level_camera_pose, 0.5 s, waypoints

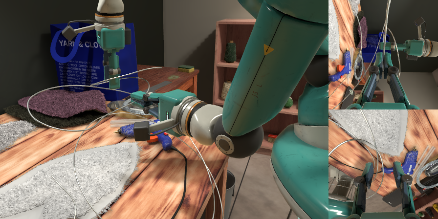R -138 184 671, -8 99 10, -41 -12 91, 40. L -56 188 531, -69 1 72, 1 -100 2, 1. Camera 446, -1 37 93, 100 2 0
R466546418492599510459488591040 L486547383431501572501400502001

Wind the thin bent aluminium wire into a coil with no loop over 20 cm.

R466535417493599510462488591044 L486547383431501572501400502000
